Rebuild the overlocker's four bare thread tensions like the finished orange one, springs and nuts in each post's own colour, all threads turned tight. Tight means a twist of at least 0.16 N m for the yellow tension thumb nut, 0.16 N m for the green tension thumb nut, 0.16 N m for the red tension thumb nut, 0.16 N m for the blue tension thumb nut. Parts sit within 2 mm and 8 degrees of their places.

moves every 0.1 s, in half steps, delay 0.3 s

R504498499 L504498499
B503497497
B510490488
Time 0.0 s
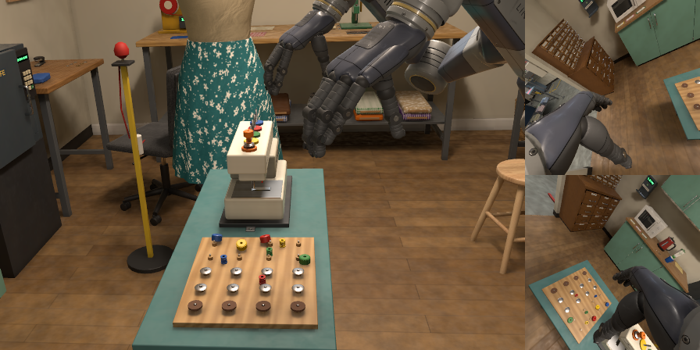C523 R516557498500600500405500470096t515488623i521606624m504606625r487607622l472604602e590558534 L526551402500600500595500531096t515512623i521394624m504394625r487393622l472396602e604552427

L500500500 B520480477
B529470467
B536463459
B540458454
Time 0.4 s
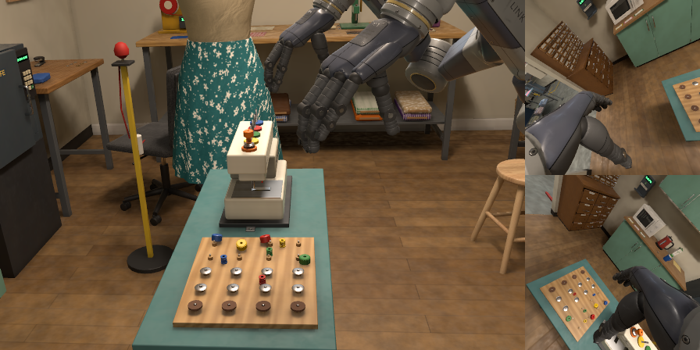C523 R515556504500600501404500473096t515488623i521606624m504606625r487607622l472604602e589558538 L521550408500600500596500527096t515512623i521394624m504394625r487393622l472396602e598552432

B541457452
B540458453
B536462457
B531468464
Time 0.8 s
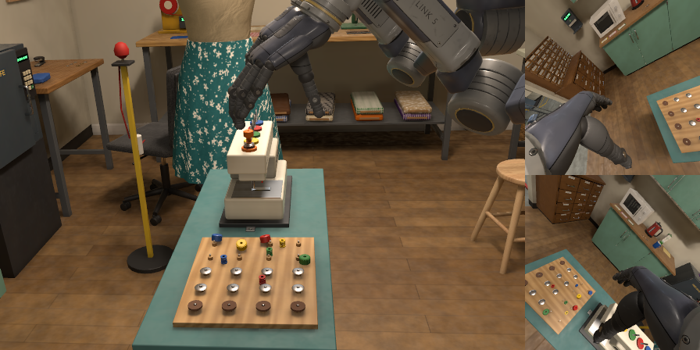C523 R504557535500600500401500486096t515488623i521606624m504606625r487607622l472604602e583558557 L497551439501600500599499514096t515512623i521394624m504394625r487393622l472396602e579552450

B523476474
B514486484
hold
hold
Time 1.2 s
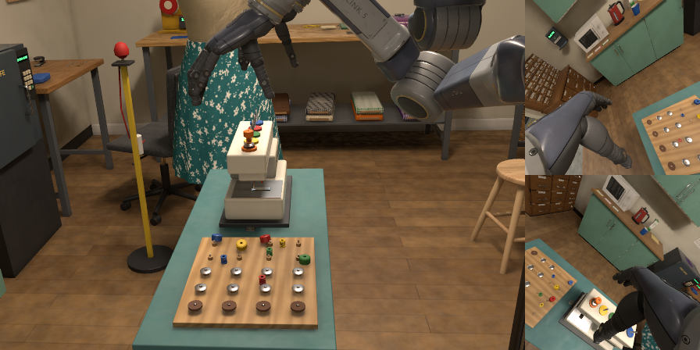C523 R500557560500600500400500497096t515488623i521606624m504606625r487607622l472604602e582558573 L483551465500600499600500503096t515512623i521394624m504394625r487393622l472396602e565552467

R506494490
hold
hold
hold
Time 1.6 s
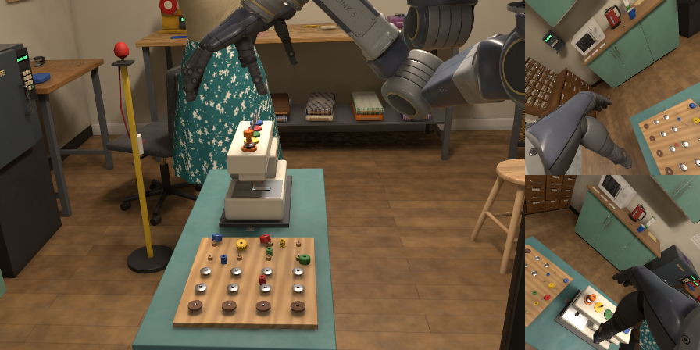C523 R501556561500600500400500498096t515488623i521606624m504606625r487607622l472604602e582558575 L483550466500600500600500502096t515512623i521394624m504394625r487393622l472396602e564552469

hold
hold
hold
hold
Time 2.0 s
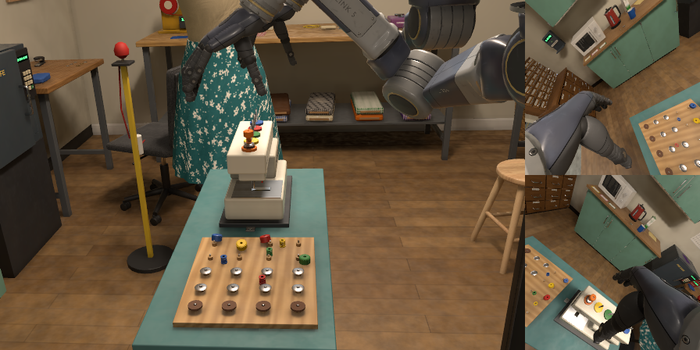C523 R500557562500600500400500498096t515488623i521606624m504606625r487607622l472604602e581558575 L482551468500600500600500502096t515512623i521394624m504394625r487393622l472396602e564552469

hold
Ri498500500m500487500r500495501
Ri496500500m500461491r500472499l501485506
Ri495500500m501444468r501440477l505454502
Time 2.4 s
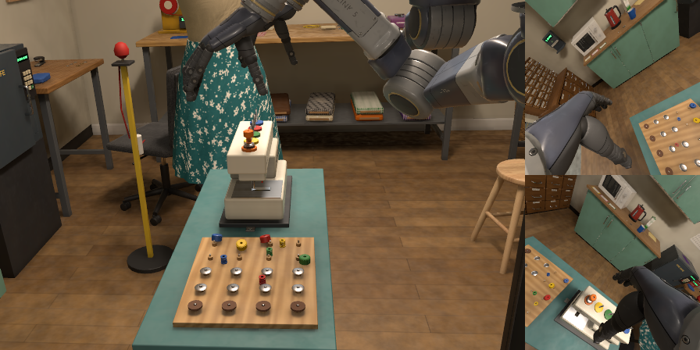C523 R501557561500600500400500498096t515488623i521606624m504606625r487607622l472604602e581558575 L482550467500600500600500502096t515512623i521394624m504394625r487393622l472396602e564552469

Rm502455454r502443452l507438477
Ri498500500m502479461r505469448l506455454
Rr502494470l504484459
Rr500499493l500499480
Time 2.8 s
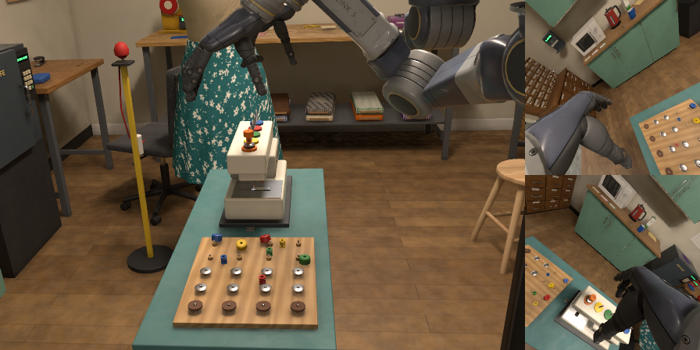C523 R501557562500600500400500498072t515488623i516604624m505545586r490542586l477545592e581558575 L482551467500600500600500502096t515512623i521394624m504394625r487393622l472396602e564552469

Rr500500498l501500497
R500502494t500506502i500494502r500500498l501500497 L502498493
R500510485t500512501i500489501 L506498482
R498520474t500511501i500488501l500501498 L510500465500498500500
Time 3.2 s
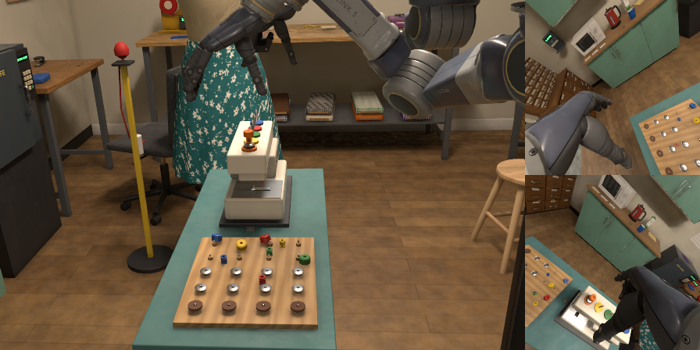C523 R500557562500600500400500498072t515488623i515606624m506544575r490540569l478538562e581558575 L482551467500600500600500502096t515512623i521394624m504394625r487393622l472396602e564552469

R494532460500502500500t500510499i500489496 L515500445
R491544447500504500500t500509495i500488488 L519498427500496500500
R488556435498504500500t500511488i501487483 L523498410500496500500e488504495
R484564428498506500500t501511484i501490487 L524498399500496500500e489492499
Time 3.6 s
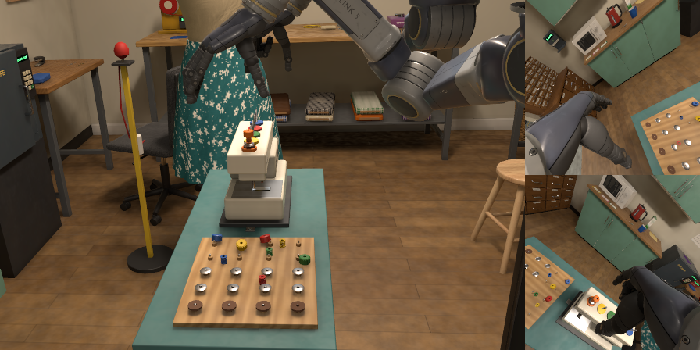C523 R499562557500600500400500499051t515501624i515591625m506544575r490540567l479539560e581562573 L484551460500600500600500503096t515512623i521394624m504394625r487393622l472396602e563553468

R485566423498508500500t501509487i500497494 L525500395500494500500e491476504
R485566423499510502500t500505493i500497499 L525500395500492500500e482476501
R485566425497510503500t500503498 L527500396500492500500e477466500
R485566425496510501500i500497499r500500499 L527498396500492500500e470462497
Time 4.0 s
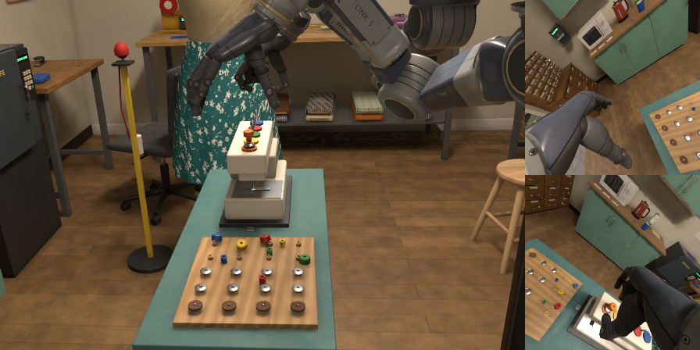C523 R496575542500600498400500503030t517515609i516576608m506544575r490540567l479539560e578571568 L488550439500600500600500507096t515512623i521394624m504394625r487393622l472396602e561551468

R485566423498510500500i500500499 L525500397498492499500e458466488
R485566423498510500500t500501500 L525500395498492499500e455450487
R485566423496512501500i500501500 L525500395500492500500e450446482
R485566425496512501500 L525498397500492500500e439454470
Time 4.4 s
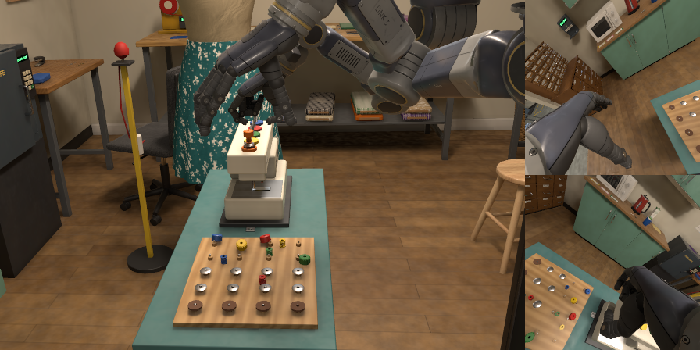C523 R492590526499600496401500511026t516518607i516574607m506544575r490540566l479539560e574580560 L493551417500600500599500512096t515512623i521394624m504394625r487393622l472396602e554544467

R485566425497512503500 L527500396498492500500e431464456
R485568425497512503500 L527500394498492500500e427466446
R485568425498512500500 L525498395500492500500e435440446
R485568425498512500500 L525498395500492500500e439434439
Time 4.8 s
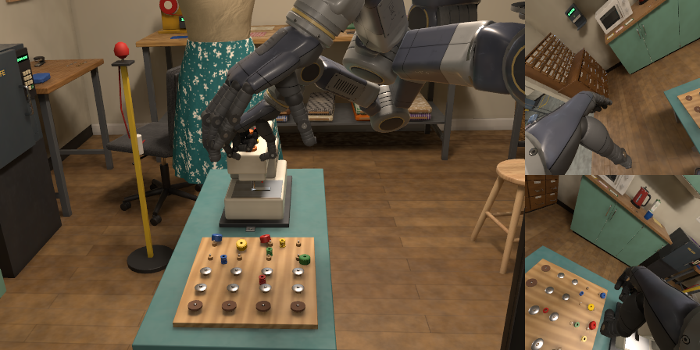C523 R488605509498600493402500520025t516519607i516575607m506544575r490540566l479539560e571588551 L498551394500600500598500518096t515512623i521394624m504394625r487393622l472396602e541534461

R485566425496512501500 L525498397500492500500e439444423
R485566425496510501500 L525500397500492500500e438464410
R484566428497510503500 L525500397498494500500e445470405
R484568428499510502500 L525500397498494500500e454472398
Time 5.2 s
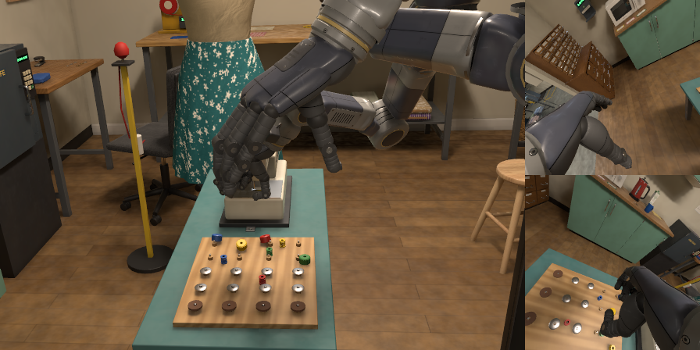C523 R484621493497600491404500529025t516519607i516575607m506544575r490540566l479539560e566594541 L503551372500600501597500524096t515512623i521394624m504394625r487393622l472396602e527521446

R486570427498510500500 L525500397500494500500e462472398
R486570429496508501500 L525498403500494500500
R487570431497508503500 L523498418498496500500
R487568439499506502500 L517498438498496500500
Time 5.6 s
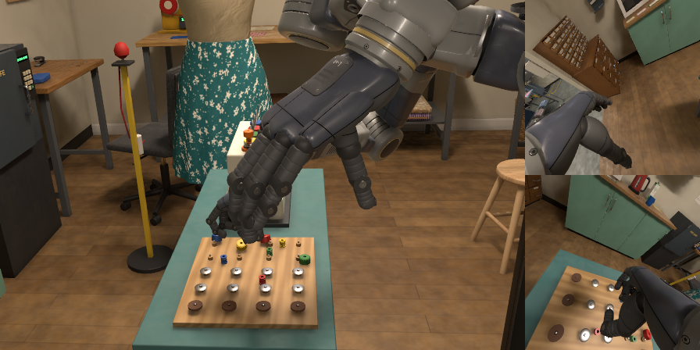C523 R480636477496599490407500536025t516519607i516575607m506544575r490540566l479539560e559597531 L508551349500600501596500529096t515512623i521394624m504394625r487393622l472396602e516514424

R492562459498504500500e465494470 L513498460
R495550479e479494483 L509498477
R498536492e493498489
R500522500e499500494
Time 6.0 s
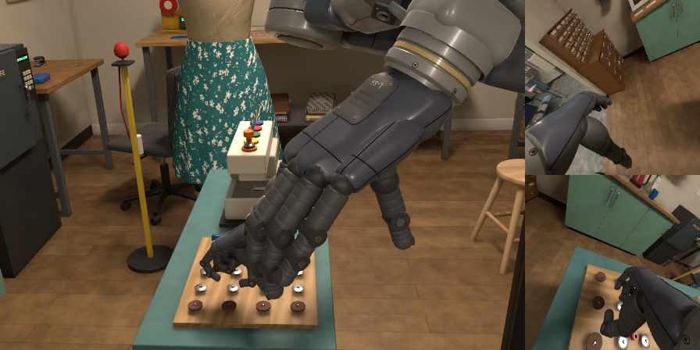C523 R477651464495599489408500540025t516519607i516575607m506544575r490540566l479539560e552596522 L511551334500600501595500531096t515512623i521394624m504394625r487393622l472396602e513512408

R502510501e500500498
hold
hold
hold
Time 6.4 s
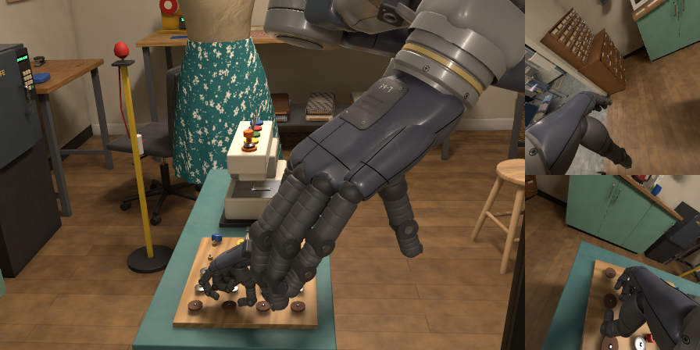C523 R476657463495599488408500540025t516519607i516575607m506544575r490540566l479539560e551596521 L512551333500600500595500531096t515512623i521394624m504394625r487393622l472396602e513512407

hold
R503498503
L505498503
R502498501
L502498501
hold
